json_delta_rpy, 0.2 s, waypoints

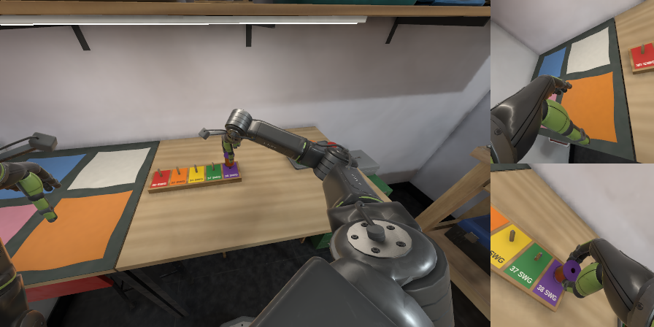R 556 -351 908, 0 0 -100, 93 -36 0, 31, tips 15 23 124, 24 69 125, 6 69 125, -10 43 56, -22 42 51. L 573 139 1009, 0 0 -100, -100 0 0, 96, tips 15 12 123, 21 -106 124, 4 -106 125, -13 -107 122, -28 -104 102. Base. Head -39 40. Camera 89 -55 1335, 59 -48 -65, -63 -78 0

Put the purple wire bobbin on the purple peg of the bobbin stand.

{"right": {"position": {"x": 0.3, "y": -0.4, "z": -7.5}, "grip": 0.16, "thumb": {"thumb_x": 1.9, "thumb_y": 21.8, "thumb_z": -5.9}, "index": {"index_x": -1.5, "index_y": -10.3, "index_z": -2.8}, "middle": {"middle_x": -0.2, "middle_y": -9.1, "middle_z": -3.2}, "ring": {"ring_x": -0.1, "ring_y": 0.0, "ring_z": -0.1}, "little": {"little_x": 0.7, "little_y": -0.8, "little_z": 0.8}}, "left": {"position": {"x": 0.1, "y": 0.2, "z": -0.1}, "rotation": {"roll": -0.1, "pitch": -0.1, "yaw": 0.0}}}
